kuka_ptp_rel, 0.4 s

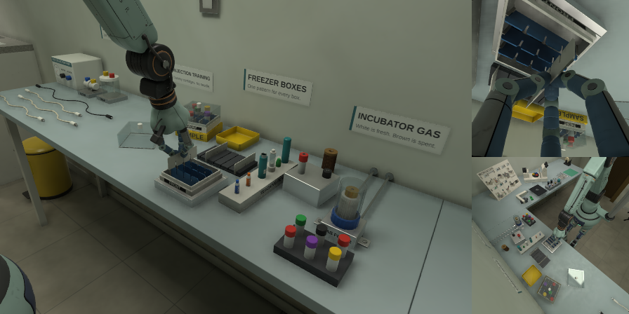R joints -3 17 121 1 15 -90, 457 28 99, 29 3 -96, -4 100 2, 0, tips 0 -7 146, 5 4 145, -4 4 145. Torso joints 247. Base. Camera -2 -529 469, 68 56 -47, 65 -76 4

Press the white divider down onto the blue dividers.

PTP_REL {A1 0.44, A2 1.45, A3 -0.42, A4 4.03, A5 -0.60, A6 -4.61}
GRIP(45.0)
